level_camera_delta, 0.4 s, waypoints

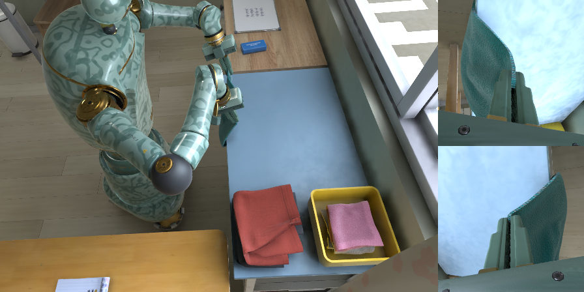R 3 767 611, 31 95 10, -95 31 -3, 3. L -10 764 827, 31 91 -27, 95 -32 3, 3. Base. Camera 1695, -5 83 55, 100 6 0

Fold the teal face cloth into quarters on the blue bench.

R551520501500500493499 L551520501500500493498 B500500500
